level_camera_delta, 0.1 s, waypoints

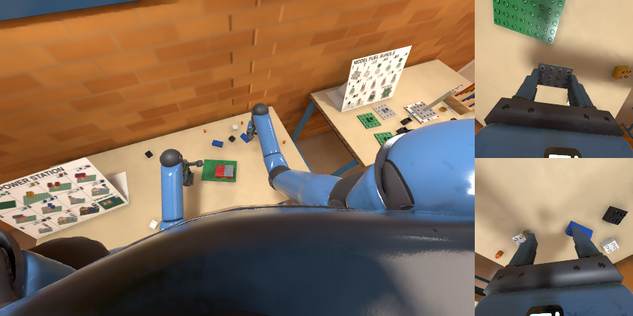R 101 776 500, 0 100 0, -97 0 26, 70. L -248 755 253, -1 100 0, 7 0 -100, 56. Base. Camera 1582, 0 90 44, 100 0 0

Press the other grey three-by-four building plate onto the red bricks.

R500501499500501500500 L605500546501506499490 B501500500
